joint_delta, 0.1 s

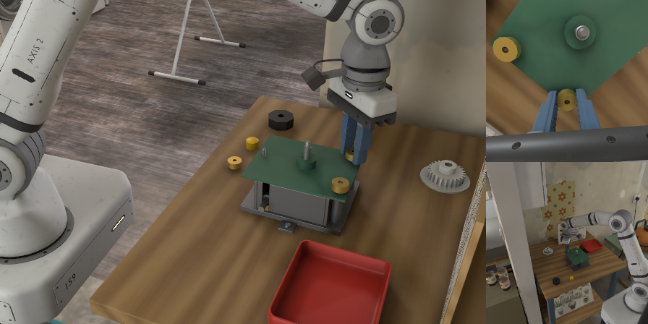R joints -21 26 91 0 63 -24, 577 203 944, 0 0 -100, -71 70 0, 23. Torso joints 385. Base. Camera 641 -534 1412, -27 78 -56, 95 33 0

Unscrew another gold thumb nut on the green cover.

R501499499500501194477 B500500500
